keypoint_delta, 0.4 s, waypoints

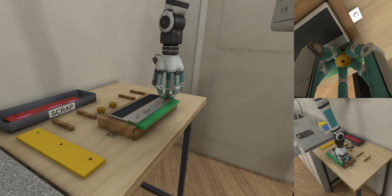R 83 197 629, 0 100 0, 90 0 -44, 25, tips 0 -21 145, 20 -7 146, 12 16 145, -12 17 146, -20 -6 145. Base. Camera 258, 1 32 95, 100 -3 0

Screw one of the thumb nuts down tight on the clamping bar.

R500499500498501508502501492t500497500i502500500m501502500r499502500l498499500
